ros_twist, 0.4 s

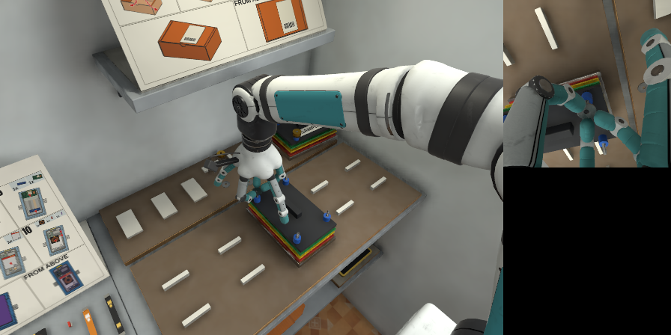R 548 26 112, 0 0 -100, 30 -95 0, 18, tips 0 -17 132, 94 -30 143, 10 14 133, -10 14 133, -93 -30 143. Base. Camera 186 309 648, 57 -42 -70, -60 -80 -1

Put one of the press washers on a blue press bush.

twist: {linear: {x: -0.001, y: -0.002, z: -0.027}, angular: {x: 0.00, y: 0.00, z: 0.00}}
gripper: {position: 0.003}
thumb: {thumb_x: 0.000, thumb_y: 0.000, thumb_z: 0.000}
index: {index_x: 0.000, index_y: 0.000, index_z: 0.000}
middle: {middle_x: 0.000, middle_y: 0.000, middle_z: 0.000}
ring: {ring_x: 0.000, ring_y: 0.000, ring_z: 0.000}
little: {little_x: 0.000, little_y: 0.000, little_z: 0.000}
cmd_vel: {linear: {x: 0.000, y: 0.000}, angular: {z: 0.000}}
